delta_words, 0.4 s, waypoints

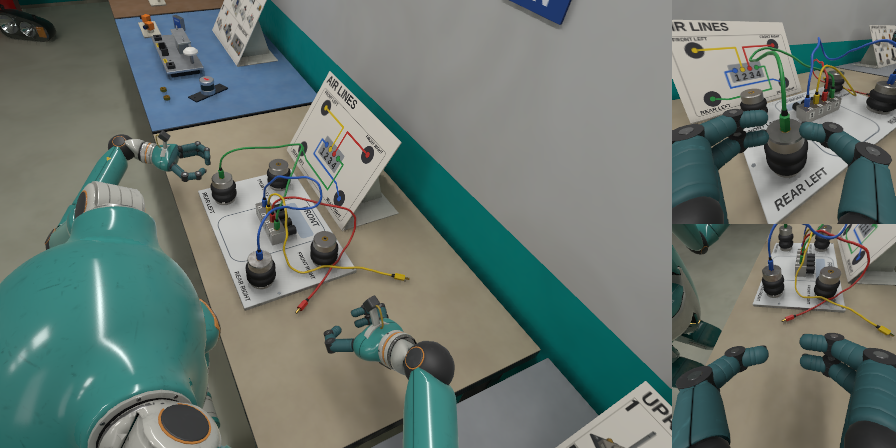R 60 720 467, -47 58 67, 82 0 58, 30, tips 0 -24 130, 12 23 130, -12 23 130. L -310 760 986, 99 14 -8, -9 9 -99, 30, tips 0 24 130, 12 -23 130, -12 -23 130. Base. Camera 1668, 4 70 71, 100 -6 0

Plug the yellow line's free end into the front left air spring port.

R right 0 close 1t500500500i500501500m500501500 L left 53 up 32 away 7 tipaway 1 tipleft 10 open 1t500500500i500499500m500500500 B500500500
